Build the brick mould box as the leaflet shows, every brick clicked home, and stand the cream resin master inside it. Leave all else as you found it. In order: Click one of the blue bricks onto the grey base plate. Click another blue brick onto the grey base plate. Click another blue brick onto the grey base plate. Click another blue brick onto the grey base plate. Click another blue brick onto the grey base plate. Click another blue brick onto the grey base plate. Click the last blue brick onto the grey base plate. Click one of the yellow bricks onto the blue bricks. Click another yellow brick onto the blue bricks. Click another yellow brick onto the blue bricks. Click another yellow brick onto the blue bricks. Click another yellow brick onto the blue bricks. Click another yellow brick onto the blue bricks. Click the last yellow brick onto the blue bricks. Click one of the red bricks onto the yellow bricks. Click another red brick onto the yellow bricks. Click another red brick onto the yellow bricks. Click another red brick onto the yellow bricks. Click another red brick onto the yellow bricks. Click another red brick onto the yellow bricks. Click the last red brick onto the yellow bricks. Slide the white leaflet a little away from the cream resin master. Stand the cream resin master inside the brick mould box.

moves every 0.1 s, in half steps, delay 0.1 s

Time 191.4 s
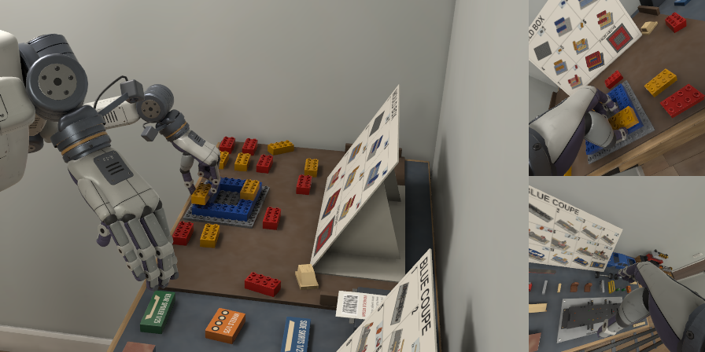C527 R459624451500600500577500436096t515488623i521606624m504606625r487607622l472604602e364591435 L467699633501600501402501520014t516473624i517433625m506455562r490457556l478458551e365670649

L502510509
L503504513
L498502504t502479494i501521493
L492504491
L495504491
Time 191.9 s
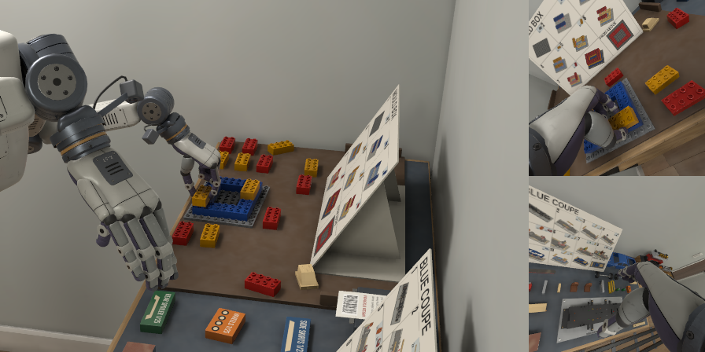C527 R459624451500600500577500436096t515488623i521606624m504606625r487607622l472604602e364591435 L467700634501600501402501519014t515473624i515433625m506455562r490457556l478458551e364670648

L501506502t505475491i504525491
L503510503t506468487i506531487
L503514503t506466486i506532486
L503526503t505465486i506533486
L503536503
